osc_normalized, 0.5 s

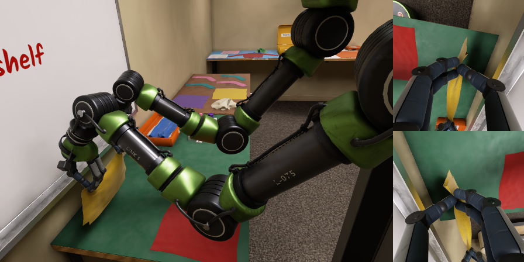R 679 -106 205, 3 -1 -100, -100 9 -3, 0, tips 0 -12 143, 12 1 145, -12 0 144. L 679 78 203, 4 0 -100, 100 8 4, 0, tips 0 6 144, 12 -7 146, -12 -6 145. Base. Camera 264 516 614, 21 -87 -46, -98 -20 -6

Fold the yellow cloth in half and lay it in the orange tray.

[0.000, 0.004, 0.000, 0.000, 0.000, 0.000, 1.00, 0.000, 0.000, 0.000, 0.000, 0.000, 0.000, 0.000, 0.000, 0.000, 0.000, 0.004, 0.000, 0.000, 0.000, 0.000, 1.00, 0.000, 0.000, 0.000, 0.000, 0.000, 0.000, 0.000, 0.000, 0.000, 0.000, -0.292, 0.000]
